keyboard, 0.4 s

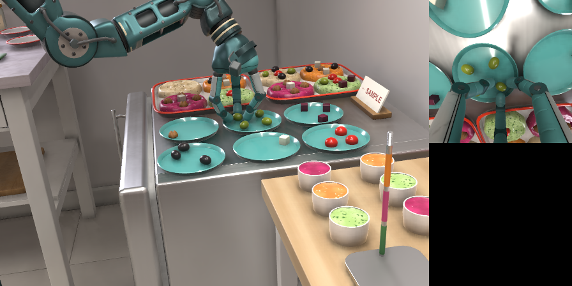R 20 363 964, 0 100 1, -86 0 51, 25, tips 0 -21 152, 18 11 153, -18 10 152. Base. Camera 1235, -3 41 91, 100 8 0

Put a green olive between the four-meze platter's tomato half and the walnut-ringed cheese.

> x10 thumb 0 4 0 index -6 -4 0 middle 4 -1 0
